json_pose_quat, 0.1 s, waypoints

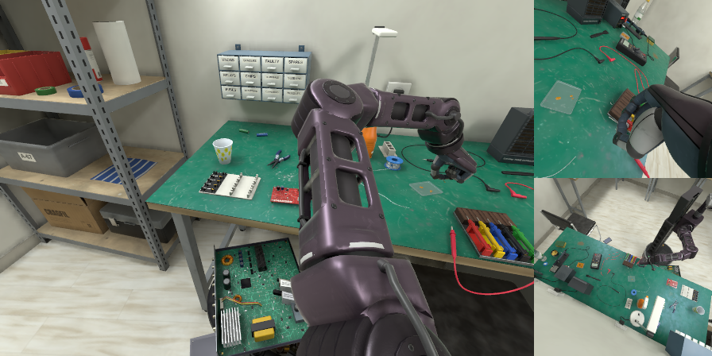R 19 -693 110, 7 -10 -99, -88 -48 -1, 0, tips 15 34 90, 17 43 91, 5 38 54, -8 35 48, -18 35 44. Base. Head -54 36. Camera 82 -58 449, 49 -66 -57, -81 -59 -1
{"arm": {"position": [0.019, -0.693, 0.110], "rotation": [0.024, 0.859, -0.509, 0.053], "gripper": 0.000, "thumb": [0.015, 0.034, 0.090], "index": [0.017, 0.043, 0.091], "middle": [0.005, 0.038, 0.054], "ring": [-0.008, 0.035, 0.048], "little": [-0.018, 0.035, 0.044]}, "base": [0.000, 0.000, 0.000], "head": [-0.937, 0.624]}

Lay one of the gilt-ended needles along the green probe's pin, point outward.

{"arm": {"position": [-0.074, -0.724, 0.089], "rotation": [0.029, 0.822, -0.565, 0.061], "thumb": [0.015, 0.036, 0.088], "index": [0.017, 0.041, 0.090], "middle": [0.006, 0.037, 0.054], "ring": [-0.008, 0.034, 0.049], "little": [-0.017, 0.034, 0.044]}, "head": [-0.931, 0.623]}
